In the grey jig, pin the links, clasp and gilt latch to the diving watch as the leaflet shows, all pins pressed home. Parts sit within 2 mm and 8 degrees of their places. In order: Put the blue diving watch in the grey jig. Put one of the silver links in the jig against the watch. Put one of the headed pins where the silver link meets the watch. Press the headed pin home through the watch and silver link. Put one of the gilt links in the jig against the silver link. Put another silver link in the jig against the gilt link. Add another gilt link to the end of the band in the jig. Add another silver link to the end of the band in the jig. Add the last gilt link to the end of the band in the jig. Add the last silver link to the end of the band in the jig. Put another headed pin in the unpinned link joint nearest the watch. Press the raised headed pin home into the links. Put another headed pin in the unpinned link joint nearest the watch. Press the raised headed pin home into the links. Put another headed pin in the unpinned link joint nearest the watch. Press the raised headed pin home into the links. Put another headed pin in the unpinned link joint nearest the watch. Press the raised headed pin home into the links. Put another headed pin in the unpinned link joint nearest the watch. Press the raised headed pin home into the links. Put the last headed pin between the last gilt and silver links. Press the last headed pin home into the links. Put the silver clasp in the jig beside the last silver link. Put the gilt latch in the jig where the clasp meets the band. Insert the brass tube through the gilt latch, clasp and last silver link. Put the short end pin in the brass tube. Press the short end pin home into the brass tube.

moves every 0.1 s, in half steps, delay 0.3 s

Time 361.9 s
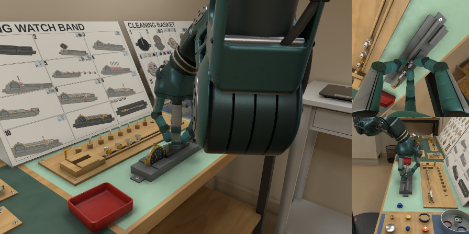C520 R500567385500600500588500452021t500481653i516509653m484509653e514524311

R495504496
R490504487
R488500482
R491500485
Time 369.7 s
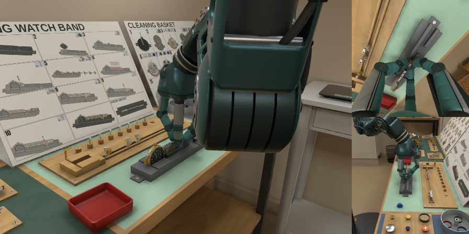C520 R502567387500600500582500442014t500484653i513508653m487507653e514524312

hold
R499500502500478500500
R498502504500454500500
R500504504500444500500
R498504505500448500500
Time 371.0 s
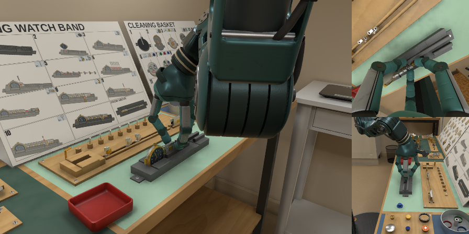C520 R500568385500600500598500480021t500481653i516509653m483510653e515523317

hold
R500490500
R500480500
R500468500
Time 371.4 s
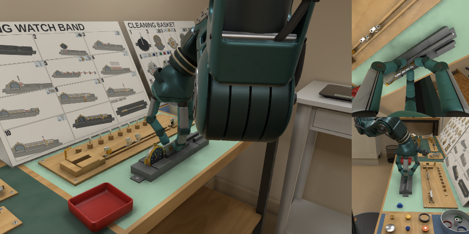C520 R499568385500600500598500480022t500481653i517510653m483510653e515523316

R494460504500502500500t500503500i497499500m502499500
R470466518500514500500t500502499i498499499m502499499
R442480533500528500500t500502500i498499500m502499500
R423494545500540500500
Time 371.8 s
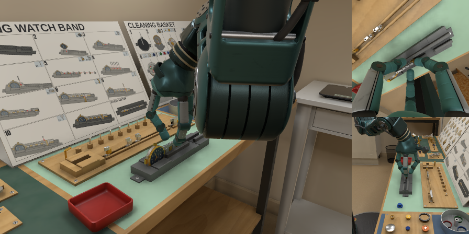C520 R499564384500600500598500480022t500481653i517510653m483510653e515523317

R418504547500544500500
R431514537500542500500
R453520527502536501500
R476518514502522501500
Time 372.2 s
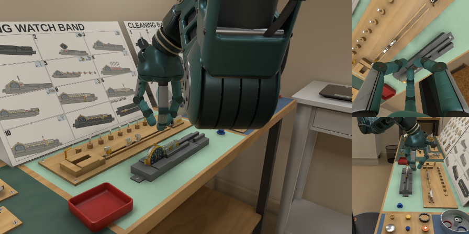C520 R487559392500600500591500459017t500484653i515508653m485509653e510521323

R494510504
hold
hold
hold
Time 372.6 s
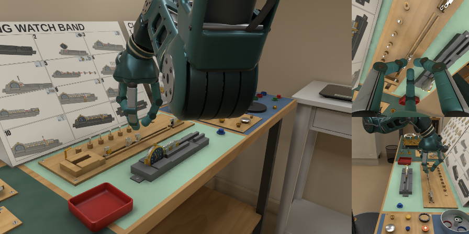C520 R478563397500600499580499440017t500484653i514508653m485508653e507521324

R500518500
R500534500
R501532498
R501520498
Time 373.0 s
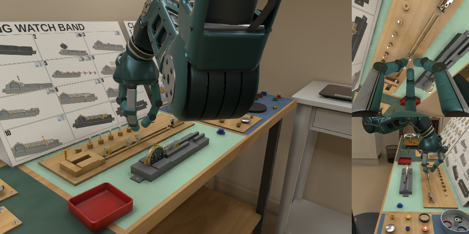C520 R478563397500600500580500440017t500484653i514508653m485508653e507521324

R500510500
hold
hold
Rt500503500i497498500m503498500
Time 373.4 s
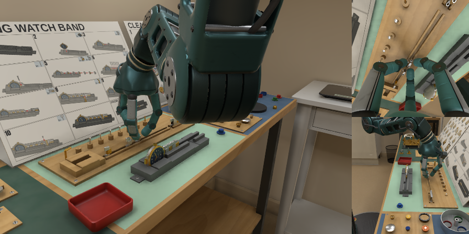C520 R478569397500600500580500440017t500484653i514508653m485508653e508521323

Rt500505500i495497500m505497500
Rt500505500i495497500
Rt500505500i495497500m505497500
Rm505497500
Rt500501499i497499498m502499498
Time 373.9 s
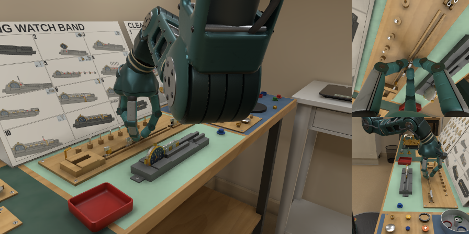C520 R478569397500600500580500440009t500487653i511507653m489507653e508521323

hold
Rm501499498
Ri499499499
hold
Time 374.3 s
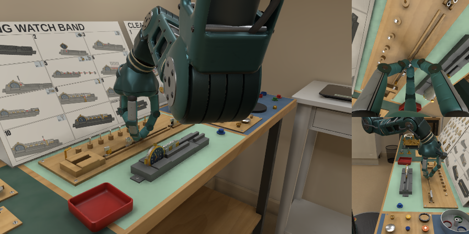C520 R478569397500600500580500440006t500488653i510506654m490506654e508521323

hold
R500492500
R500482500
R500474500
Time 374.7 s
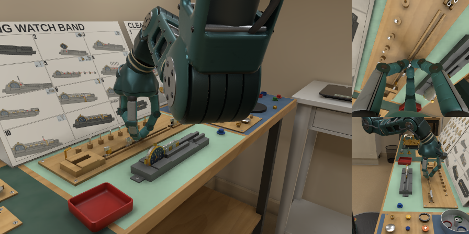C520 R478569397500600500580500440006t500488653i510506653m490506652e508521323

R507470499
R538472497
R575478494
R601490490
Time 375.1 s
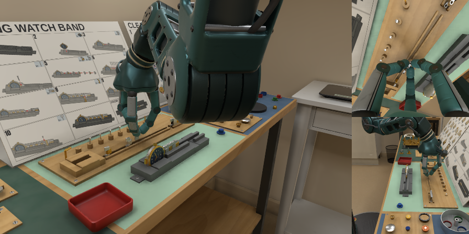C520 R478565397500600500580500441006t500488653i510506653m490506652e508521323

R609496491
R597504493
R575508494
R541510496
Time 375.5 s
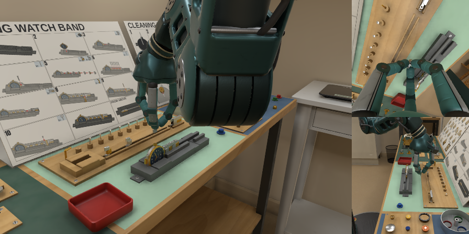C520 R492561396500600500580500440006t500488653i510506653m490506652e512522322

R513508499
hold
hold
hold
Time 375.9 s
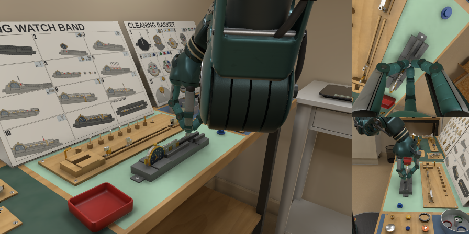C520 R508563394500600500580500440006t500488653i510506653m490506652e516522320

R502510501500490500500
R502518501500480500500
R496516498500484500500
R491508491
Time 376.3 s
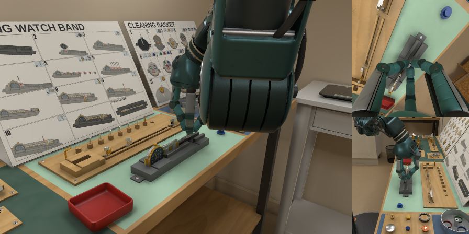C520 R508563394500600500580500440006t500488653i510506653m490506652e516522320

R485504480
R479500473
R484502478
R490502487i499499500m500499500
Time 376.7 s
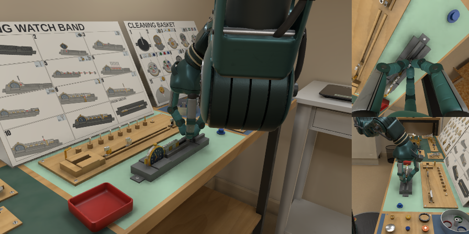C520 R507566393500600500586500449006t500488653i510506653m490506652e516522319

Rt500501500i500499500
Rt500499500i501500500m499500500
R500502500t500498500i501501500m499501500
Rt500498500i502501500m498501500
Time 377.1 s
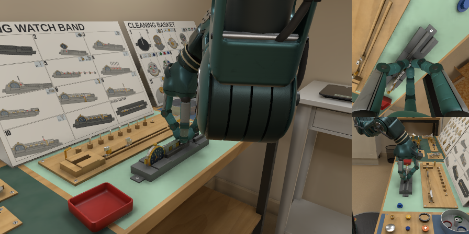C520 R504567389500600500586500448006t500488653i510506653m490506653e515523316

Rt500497500i503502500m497502500
Rt500495500i506503500m495503500
hold
hold
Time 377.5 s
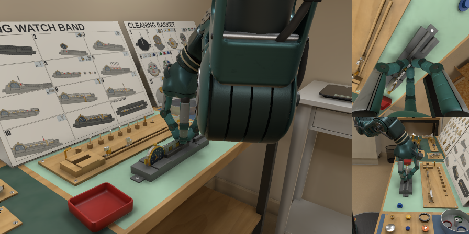C520 R504567389500600500586500448009t500486653i511506653m489506653e515523316

hold
hold
hold
R500500500500482500500
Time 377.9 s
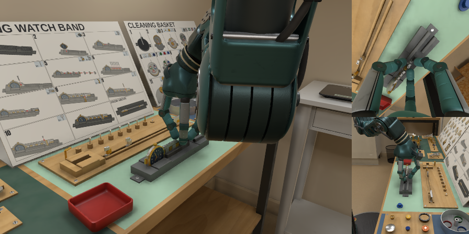C520 R504567389500600500586500448020t500481653i516509653m484509653e515523316

R499500502500462500500
R498502505500454500500
R496502505500458500500
R496504500500474500500
R495504496
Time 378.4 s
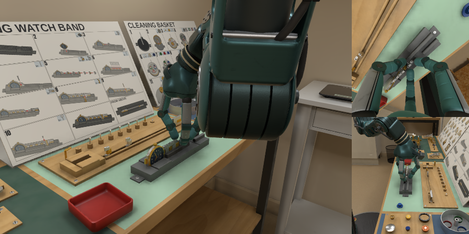C520 R504567389500600500593500464021t500481653i516510653m484509653e516522319

R490502487
R488500484
R490500487
R494500493
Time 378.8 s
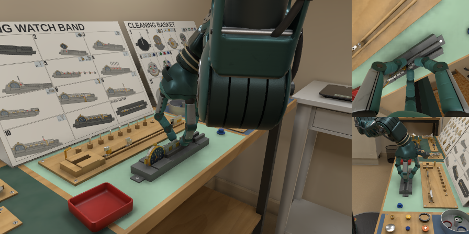C520 R503568390500600500598500480021t500481653i516510653m484509653e516522321

hold
hold
Ri500500499
hold
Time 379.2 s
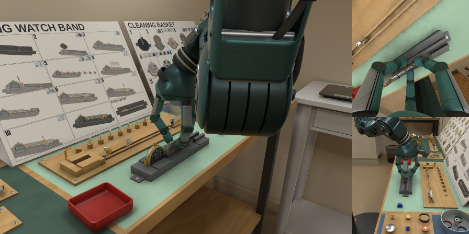C520 R501568387500600500598500479021t500481653i517510653m484509653e515523319

R500498500i499500499
R500490500
R500480500
R500468500
R495460498t500502500i498499501m502499500
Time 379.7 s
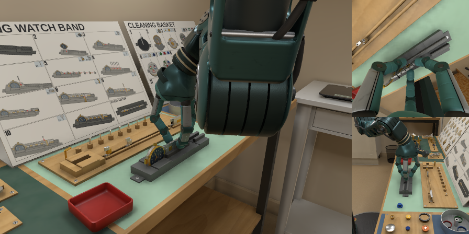C520 R501568387500600500598500479021t500481653i517510652m484509653e515523318

R465468491500508500500t500502499i499500500m502499499
R430480485500520500500t500502499m502499499
R407492479499528502500t500501500i499499500m501500500
R400498478500532500500
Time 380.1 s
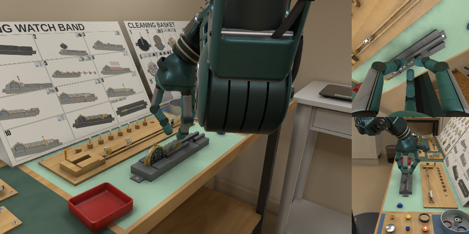C520 R500560387500600501598500479019t500482653i516509653m485509653e514522319

R399502477500534500500
R403506477499534502500
R419514480501530503500
R443520486502524501500
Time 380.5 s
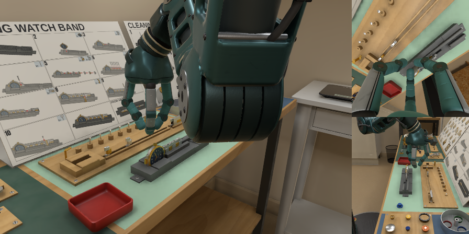C520 R483559383501600500592499462017t500484653i515509653m486508652e511523315

R468518493500514500500
R490510498499506502500
R500504500
hold
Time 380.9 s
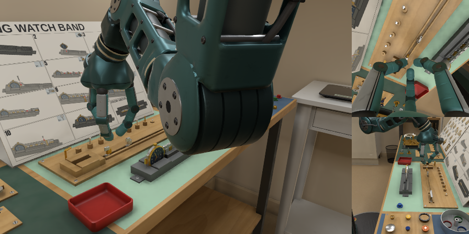C520 R466562379501600500582500442016t500484653i514508653m486508652e507524312

hold
hold
R500518500
R500534500
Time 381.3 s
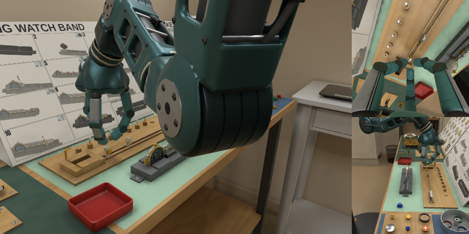C520 R465563379500600500580500440016t500484653i514508653m486508652e507524311

R502532501
R500518500
R500508500
hold
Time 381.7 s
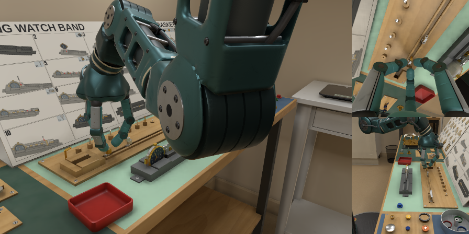C520 R465568379500600500580500440016t500484653i514508653m486508652e507524311

hold
Rt500503500i497498500m502499500
Rt500505500i495497500m504497500
Rt500505500
Rt500505500i495497500m505497500
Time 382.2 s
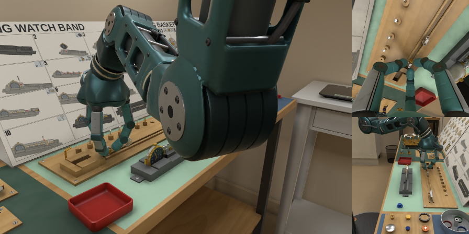C520 R465569379500600500580500440016t500484653i514508653m486508652e507524310

Rt500505500i495497500m505497500
Rt500501499i498499499m502499499
hold
Rt500501498
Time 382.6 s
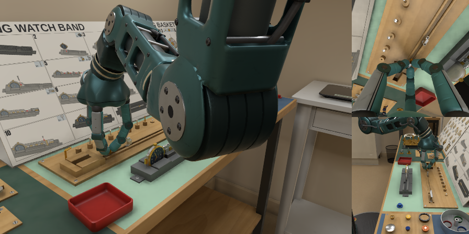C520 R465569379500600500580500440007t500489653i510506653m490506653e507524310

hold
hold
R500492500
R500484500
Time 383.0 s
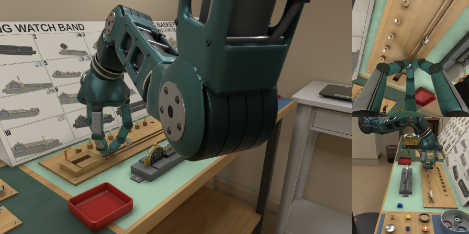C520 R465569379500600500580500440006t500488653i510506653m490506653e507524310

R500474500
R505470502
R530472511
R558480521
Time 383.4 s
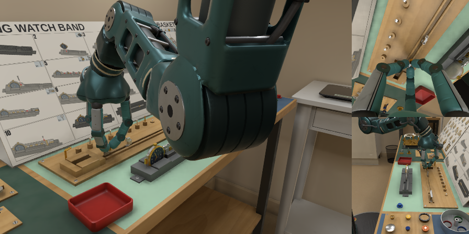C520 R465567379500600500580500440006t500488653i510506653m490506653e507524310

R581488529
R590494533
R594498535
R592500534
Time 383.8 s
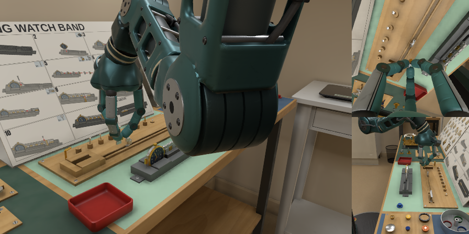C520 R476562383499600500580500440006t500488653i510506653m490506653e509524312

R592500534
R590502533
R576506527
R557506521501500498500
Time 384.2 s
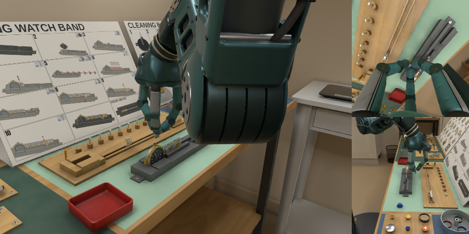C520 R493561389499600500580500440006t500488653i510506653m490506653e512523315

R531508509
R510506502
R500504500
hold
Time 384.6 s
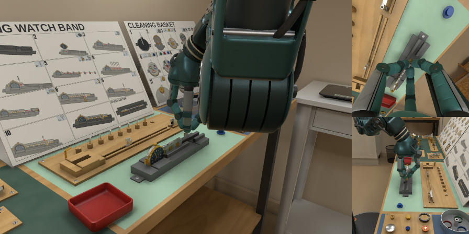C520 R508563394499600500580500440006t500488652i510506653m490506653e516522320

hold
hold
R500508500500492500500
R500518500500486500500
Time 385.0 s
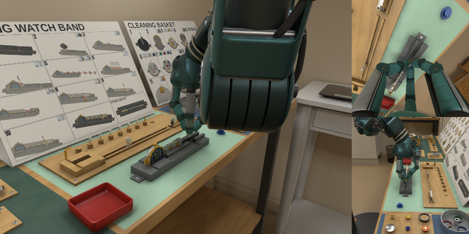C520 R508563394500600500580500440006t500488652i510506653m490506653e516522320

R497516497500488500500
R492508492
R491504490
R493502490
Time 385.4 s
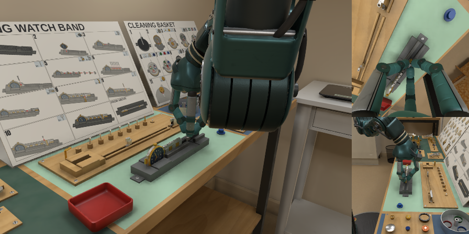C520 R508566394500600500584500446006t500488652i510506653m490506653e516522321

R493502490
R494502493t500501500i499499499m500499500
R497502497i500499500
Rt500499500i501500500m499500500
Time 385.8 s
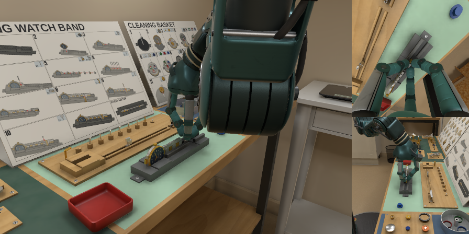C520 R507566393500600500584500447006t500488652i510506653m490506653e516522319

Rt500499500i501501500m499501500
Rt500498500i502501500m498501500
Rt500497500i503502500m497502500
Rt500494500i506503500m495503500
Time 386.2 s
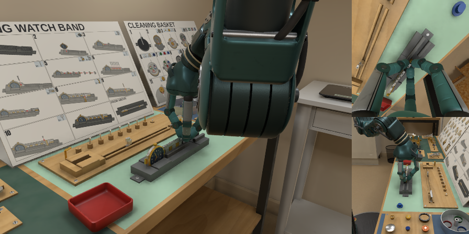C520 R506567392500600500584500446008t500487653i510506653m489506653e516523318

hold
hold
hold
hold
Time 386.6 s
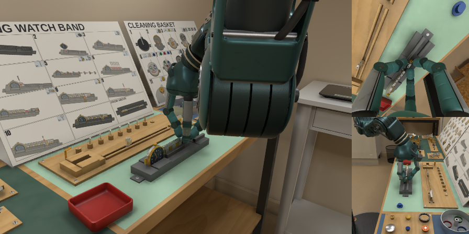C520 R506567392500600500584500446017t500483653i514508653m486508653e516523318

hold
R497500501500480500500
R497502501500460500500
R498502504500452500500
R498502505500454500500
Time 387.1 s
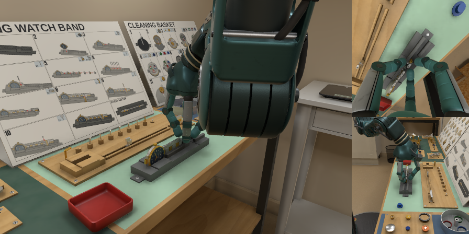C520 R506567392500600500587500451021t500481653i517510653m484509653e516523319

R496504500500470500500
R493504495
R490504487
R488500482
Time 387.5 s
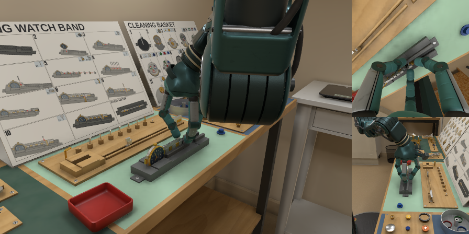C520 R505567393500600500598500478021t500481653i517510653m484509653e516521323

R491500485
R494500493
hold
hold
